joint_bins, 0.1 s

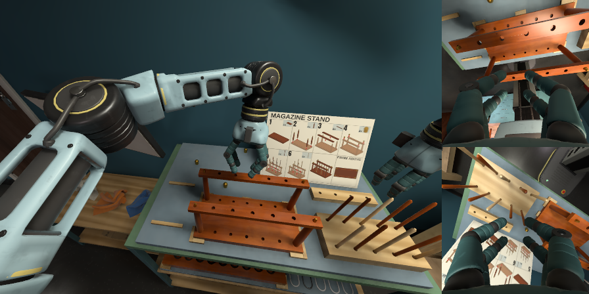R joints 80 74 -59 105 93 -111 -89, 431 -372 1085, 0 1 -100, -50 87 0, 27, tips 19 -21 131, 19 22 131, -19 21 131, -19 -21 131. L joints 109 5 -99 68 -56 102 -38, 437 -15 1089, -29 6 -96, -20 -98 0, 28, tips 19 22 131, 19 -22 131, -19 -22 131, -19 22 131. Torso joints 710. Base. Head 7 41. Camera 138 8 1418, 75 10 -66, 13 -99 0

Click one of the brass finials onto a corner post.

128 128 128 128 128 128 128 61 128 128 128 128 128 128 128 128 128 128 128 128 126 131 128 121 134 126 147 64 128 128 128 128 128 128 128 128 128 128 128 128 128 128 128 128 128 128
